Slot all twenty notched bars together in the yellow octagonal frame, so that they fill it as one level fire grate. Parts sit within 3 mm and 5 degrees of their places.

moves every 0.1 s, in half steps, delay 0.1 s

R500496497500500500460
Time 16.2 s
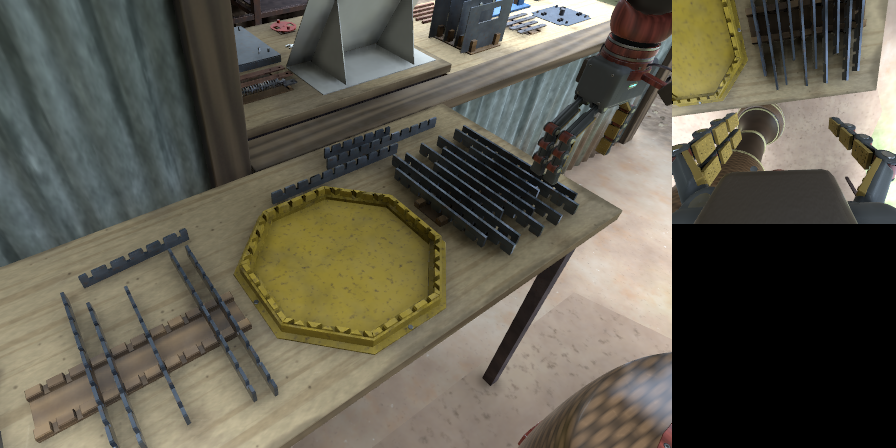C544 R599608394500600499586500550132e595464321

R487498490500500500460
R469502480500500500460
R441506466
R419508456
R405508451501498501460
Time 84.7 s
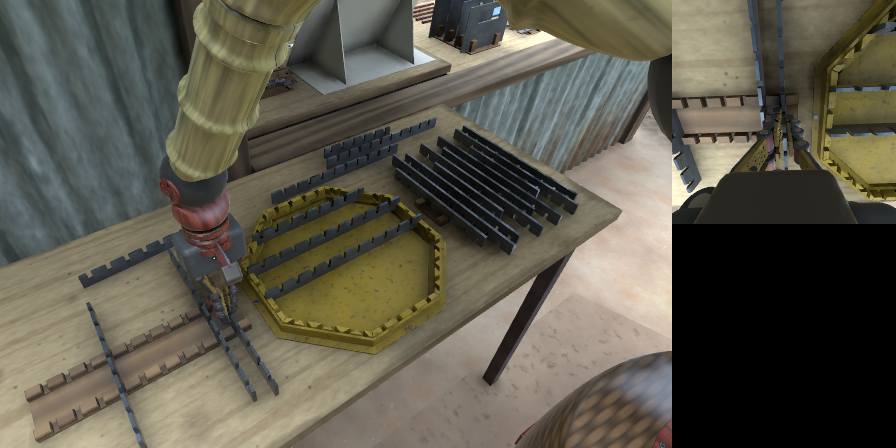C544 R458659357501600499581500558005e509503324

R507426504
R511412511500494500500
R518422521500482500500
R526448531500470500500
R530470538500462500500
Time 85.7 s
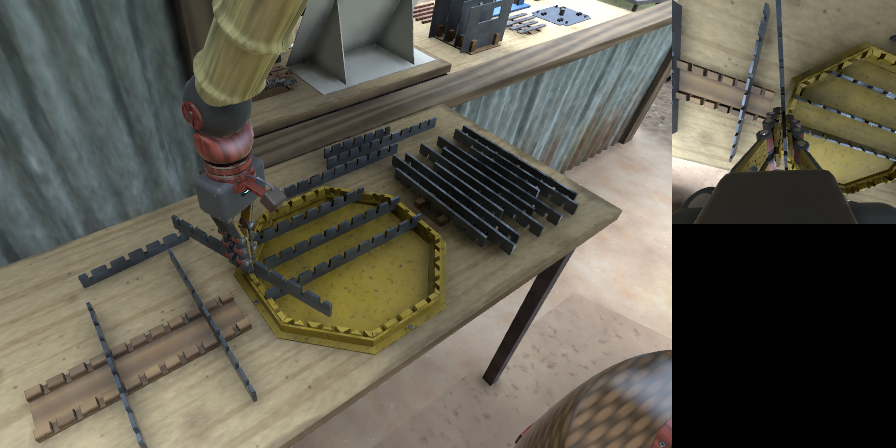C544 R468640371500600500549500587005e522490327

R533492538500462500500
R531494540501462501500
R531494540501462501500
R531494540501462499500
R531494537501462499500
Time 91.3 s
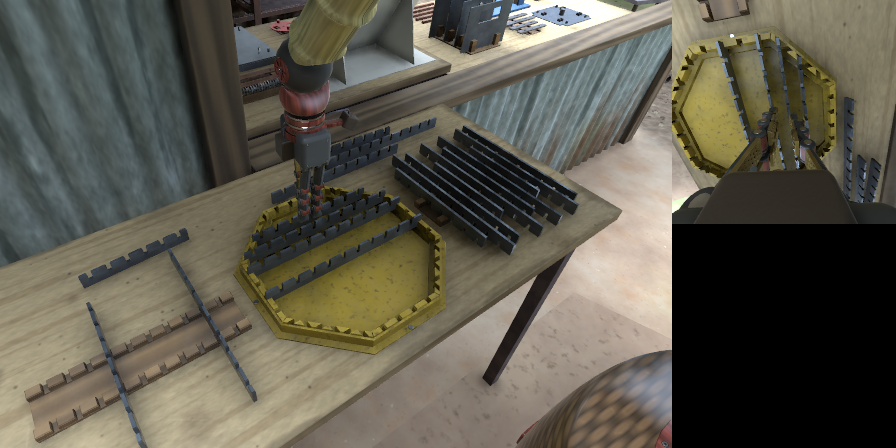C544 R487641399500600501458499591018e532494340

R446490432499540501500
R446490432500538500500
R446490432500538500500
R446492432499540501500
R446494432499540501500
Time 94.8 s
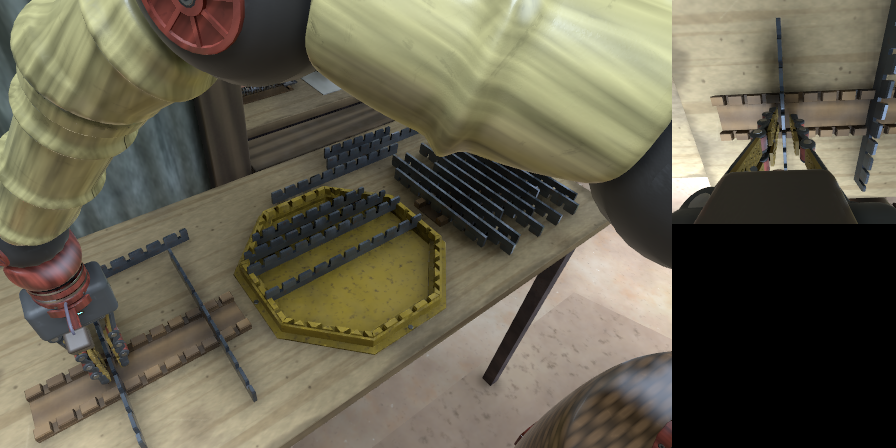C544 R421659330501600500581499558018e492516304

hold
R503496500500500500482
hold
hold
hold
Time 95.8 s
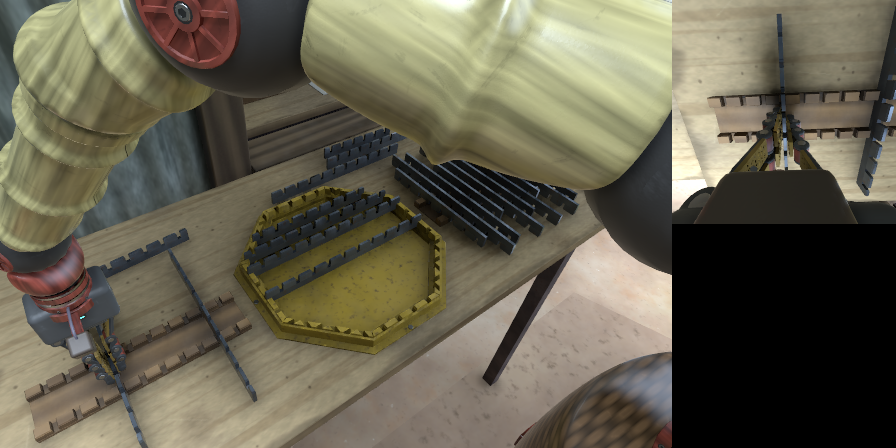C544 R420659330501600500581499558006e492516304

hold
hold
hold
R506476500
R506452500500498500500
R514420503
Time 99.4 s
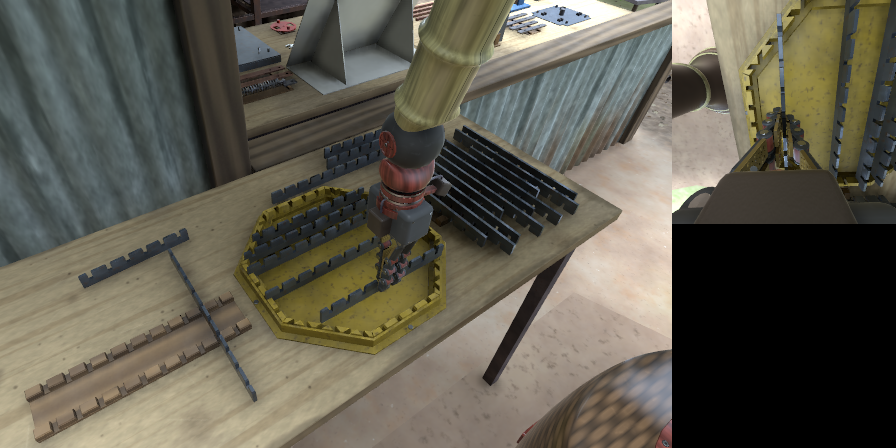C544 R526651369500600499442501581005e547484337

hold
R501502499
R500512497501500501500
R500516497
R503512497
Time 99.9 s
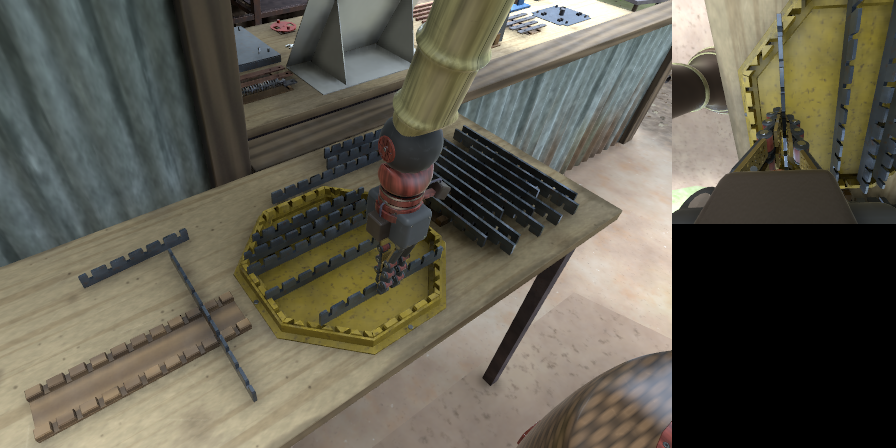C544 R526653368499600499442500582005e546486338

R506506494
R510500493499500501500
R507498501499500501500
R504498510
R504500507
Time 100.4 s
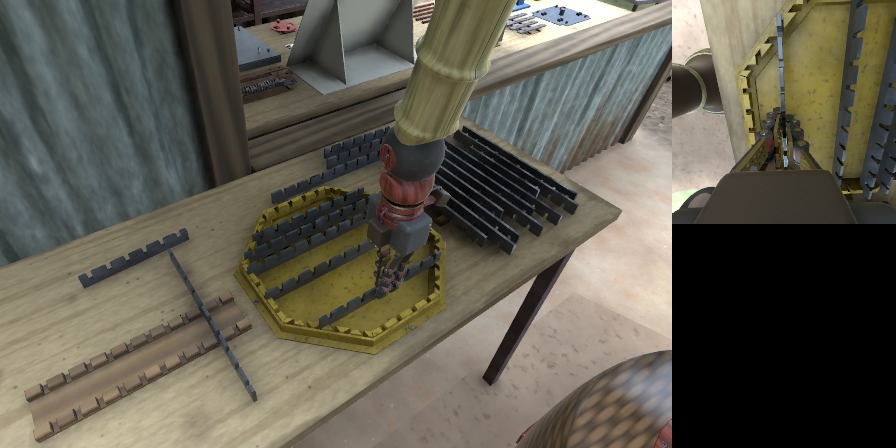C544 R526655369498600499442500581005e547487339

R504502499501500499500
R503506494
R501508496501500499500
R500504497
hold
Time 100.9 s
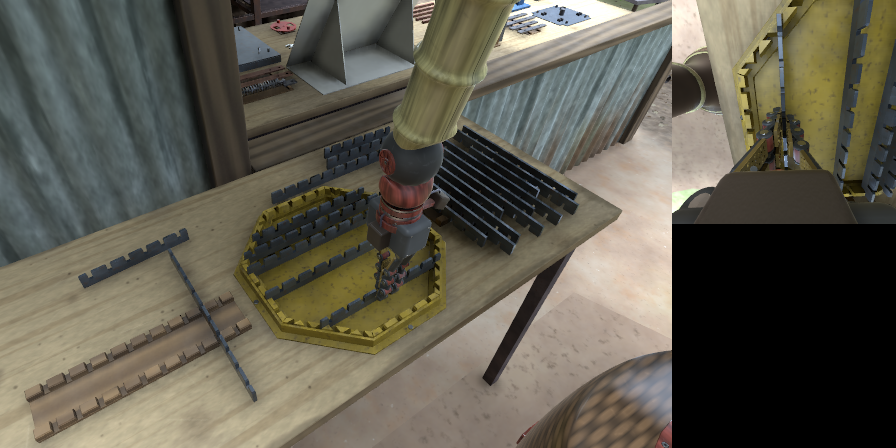C544 R526658369499600500442500581005e545489340

R503496497500500500500
R504496499
hold
R503498500500500500512
hold
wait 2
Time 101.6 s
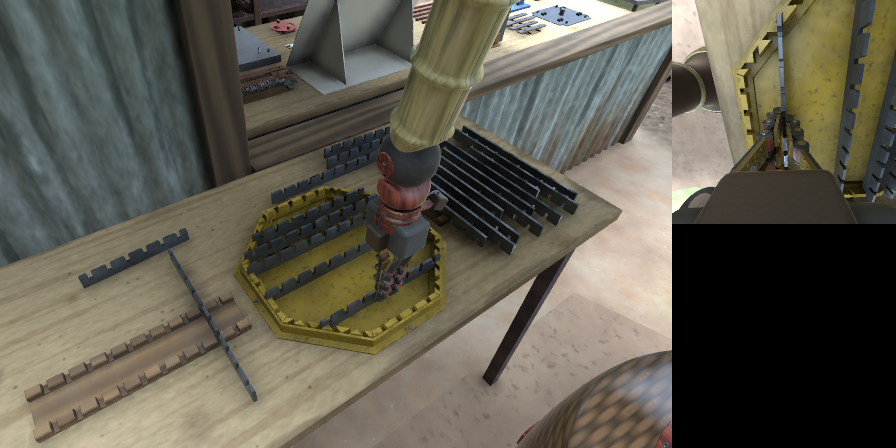C544 R526658369500600500442500581007e545489340

hold
hold
hold
hold
R503474497500500500494
R500450497
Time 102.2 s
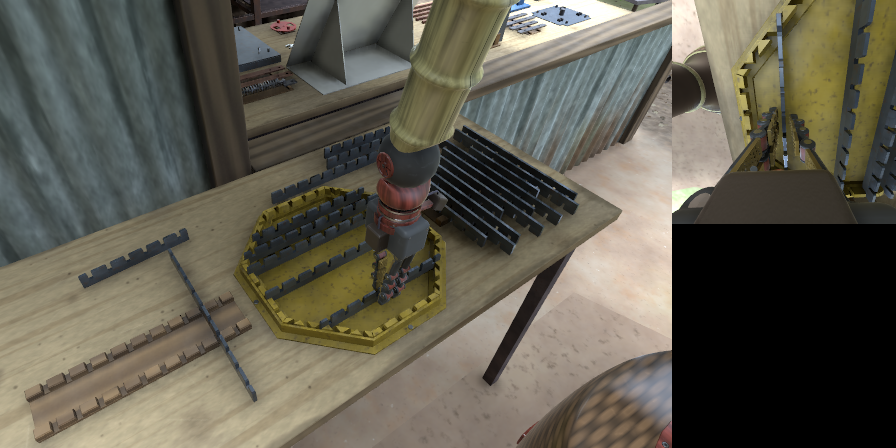C544 R526658369500600500442500581018e546488339

R486430494500510500500
R472430486500520500500
R458444483500530500500
R449462480499536501500
R446476480499540501500
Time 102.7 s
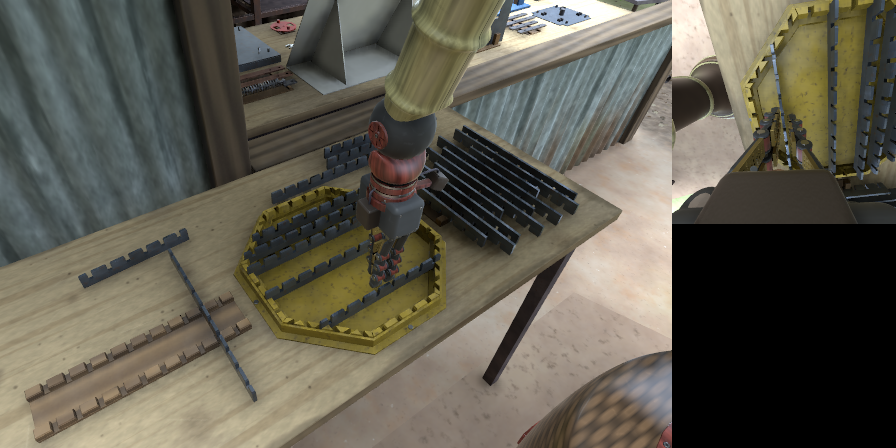C544 R519643366500600501456499590012e545478329

R448482479499542501500
R448486479500542500500
R448486479500540500500
R448488479499540501500
R448490479499540501500
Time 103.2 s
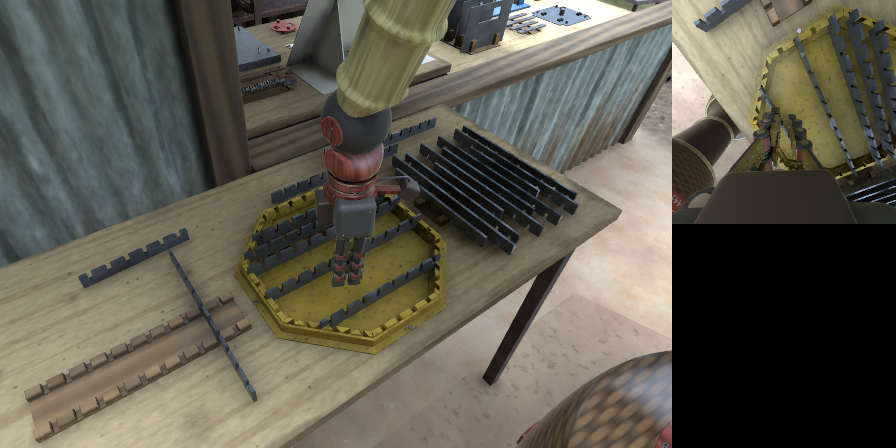C544 R505639361501600501490499600012e538477323

R448492479499540501500
R445492479499540501500
R445492479499542501500
R445492479500540500500
R446492478500540500500
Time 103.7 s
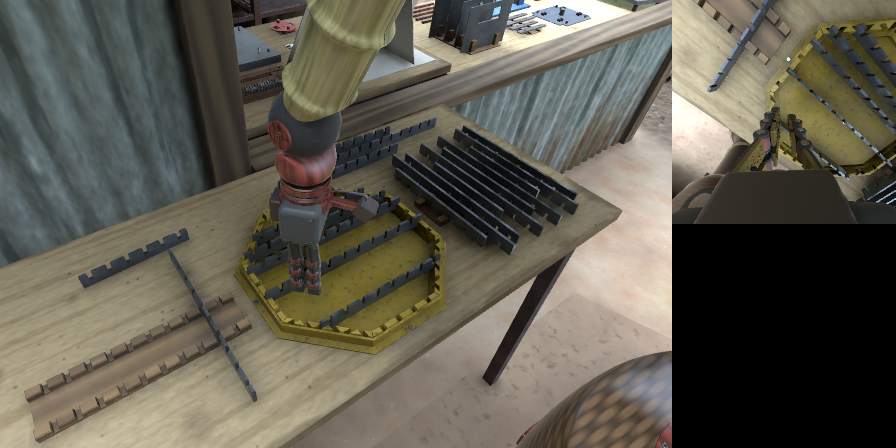C544 R490638356501600500527500596012e531479319

R448492479500540503500
R448490479500542503500
R448490479499540501500
R445492479500540500500
R445494479500540500500
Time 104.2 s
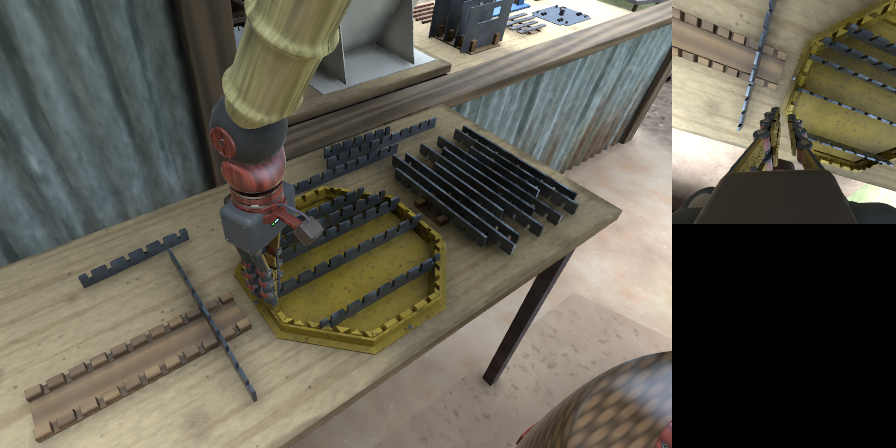C544 R476637350501600500559499581012e524481315

R443492478499540501500
R442490476499538501500
R448490479499528501500
R458492483499514501500
R476494490500506503500
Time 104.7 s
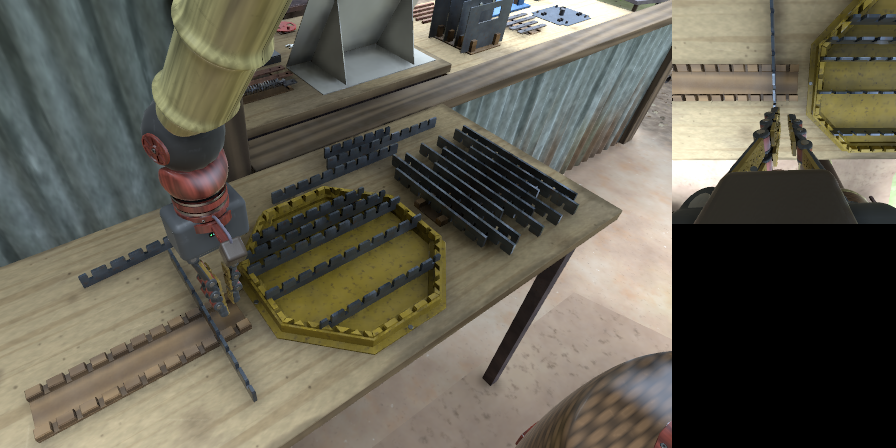C544 R461636345502600500581499559012e518485311

R493496496
hold
hold
R496506510
R486520523
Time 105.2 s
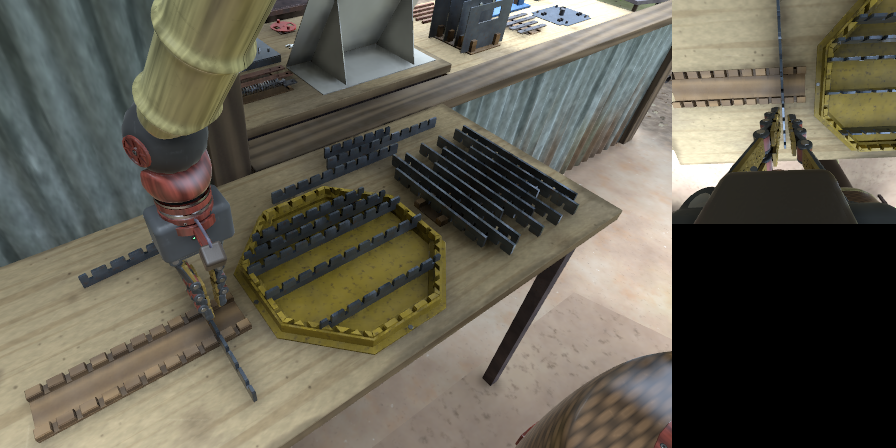C544 R459635344501600500581500558012e517485311

R475540537
R469552545
R472562540
R482564527
R494556511
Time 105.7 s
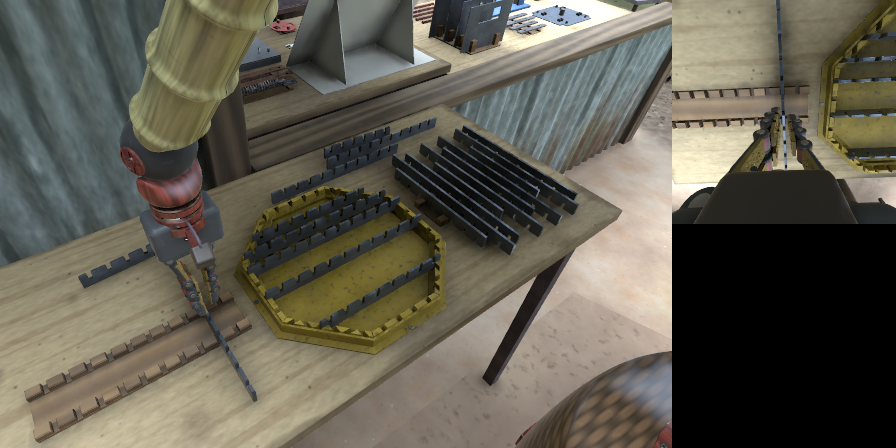C544 R451648354501600499581499558012e510500319

R501542504
R503532500
R504526499
R504516499
hold
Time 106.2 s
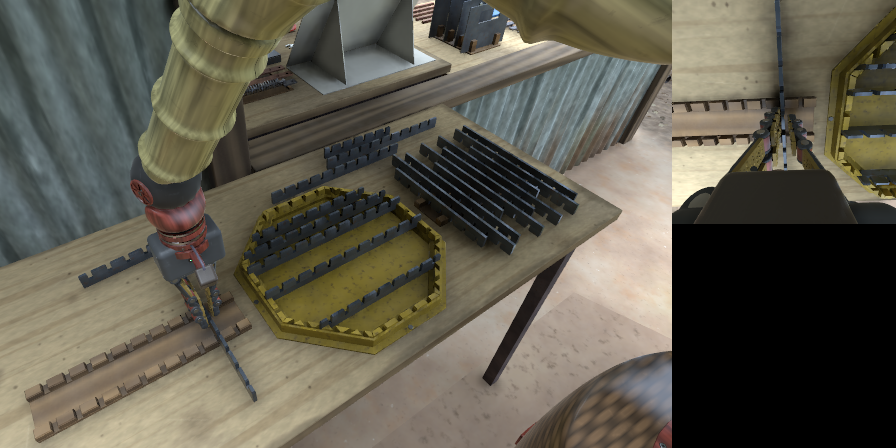C544 R451659355501600499581500558012e507507320

hold
R501496499501500501488
Re487508507
hold
hold
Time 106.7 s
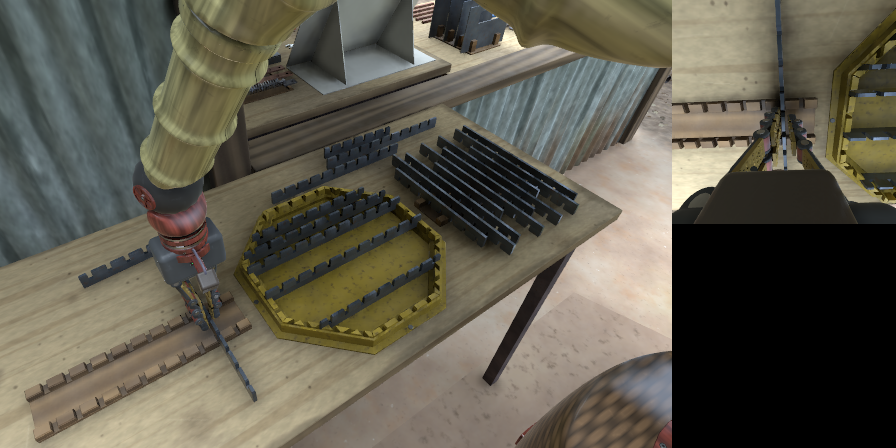C544 R450659355500600500581500558011e507506321

hold
hold
hold
hold
hold
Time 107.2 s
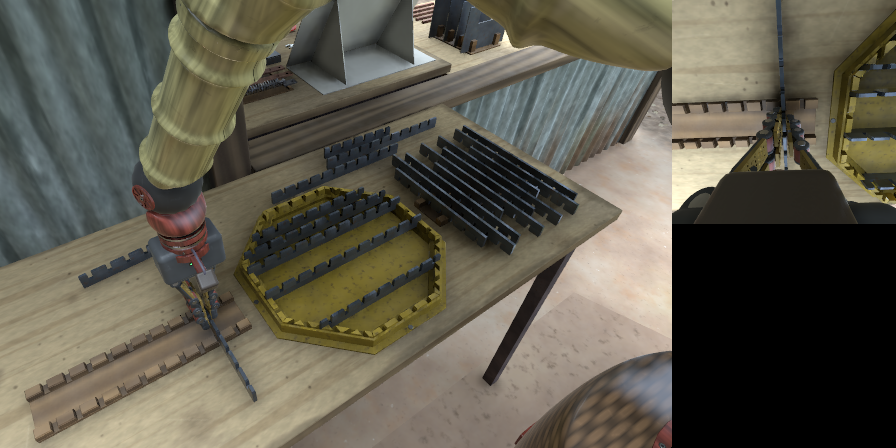C544 R450659355500600500581500558005e507506320

hold
R506478500
R506456500
R508424503501502499500
R518410504501506499500
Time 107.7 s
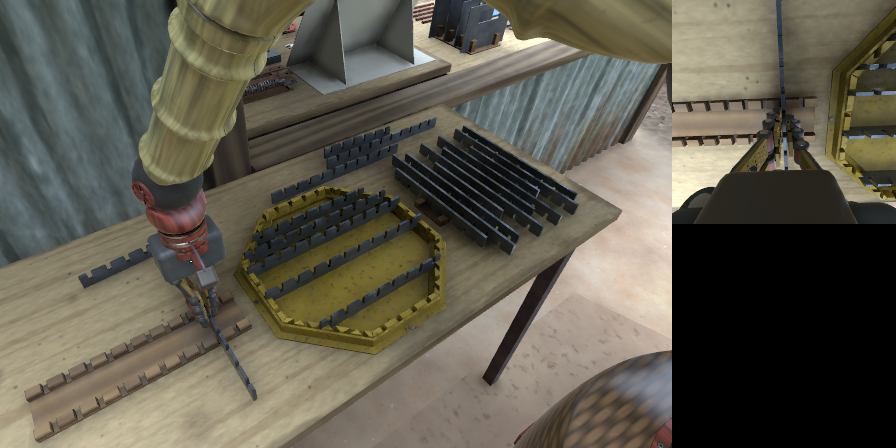C544 R451655355500600500581500558005e509501319

R534418508500518500500
R550446513499530499500
R554468517500536500500
R554480517500538500500
R555484515500538500500
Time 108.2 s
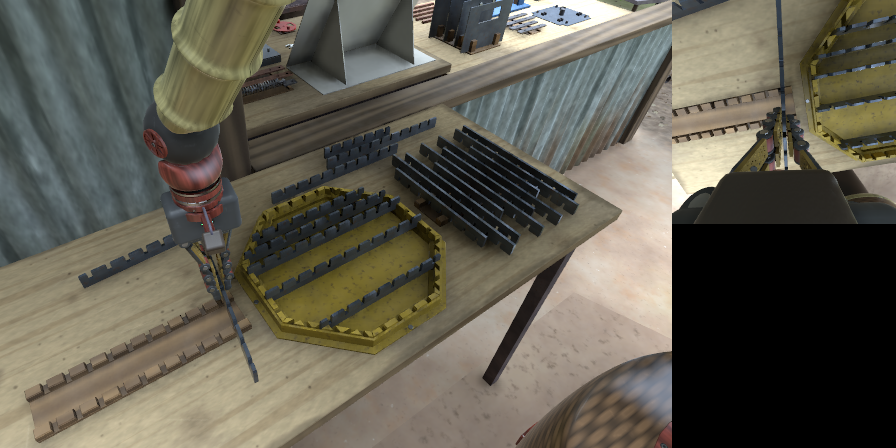C544 R461641358500600500592499539005e518490319

R554486514500540500500
R554490514500540500500
R557492514500538500500
R558494515500538500500
R555494515500538500500
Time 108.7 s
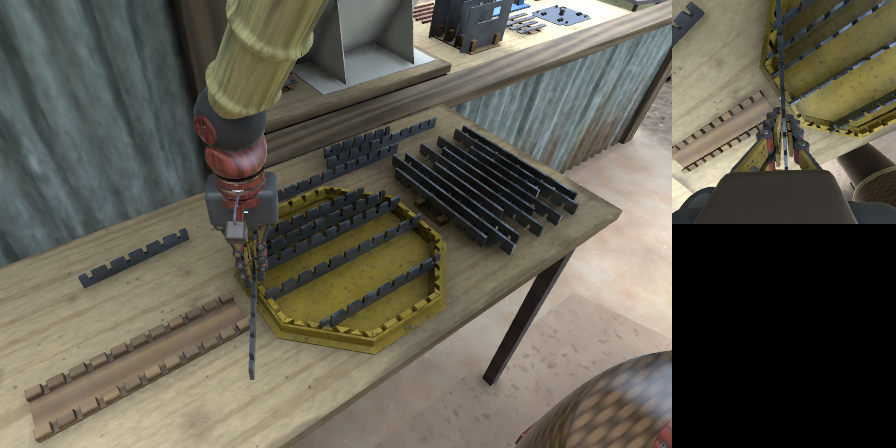C544 R474640362500600500600500504005e525485322

R555494515501538499500
R555494515501538499500
R555492515500538500500
R557494514500538500500
R557494514500538500500
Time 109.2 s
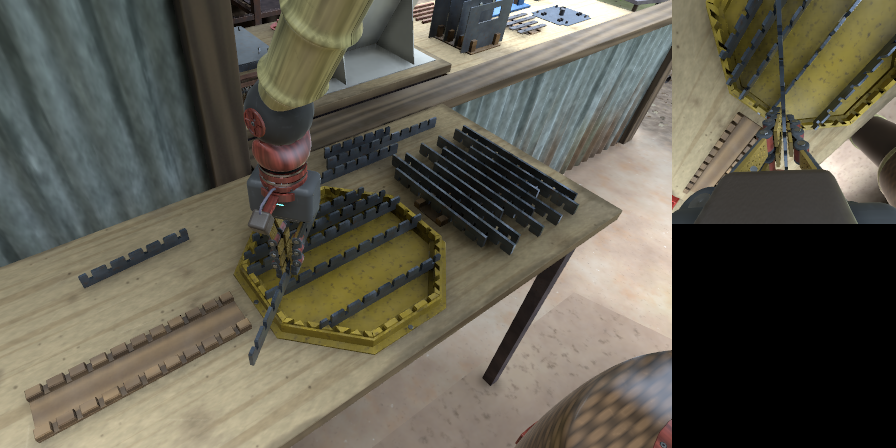C544 R488640366501600500595500470005e532482325

R557494514500538500500
R555494515500538500500
R555496515501538499500
R555494515501538499500
R557496514500538500500
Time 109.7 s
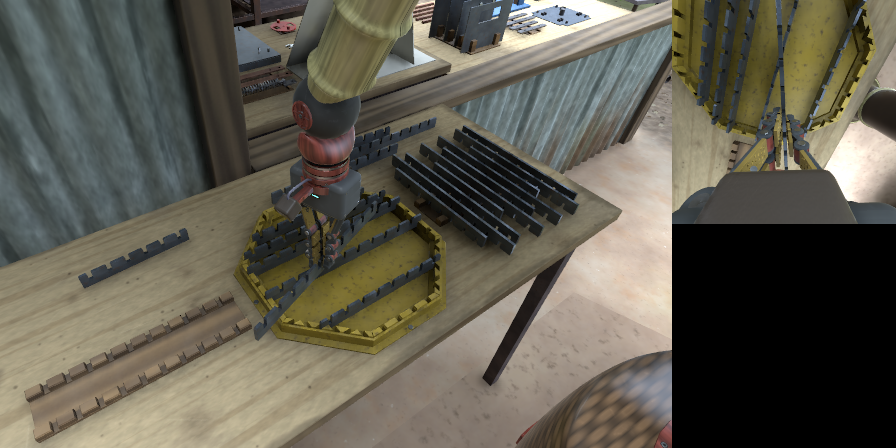C544 R501640370501600501579500439005e539480328

R561498515500538500500
R567504518500536500500
R571520520500524500500
R569538518499512499500
R547546513
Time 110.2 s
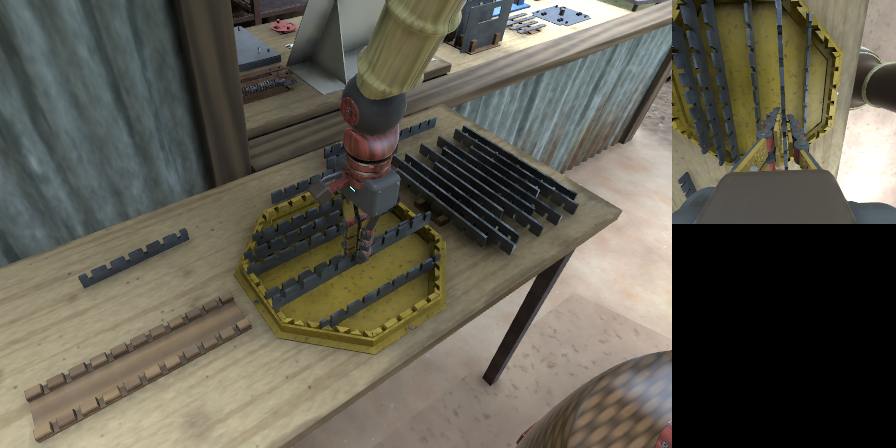C544 R518643375501600500559499419005e546482335

R520540506501500499500
R504522499
R500502497
hold
hold
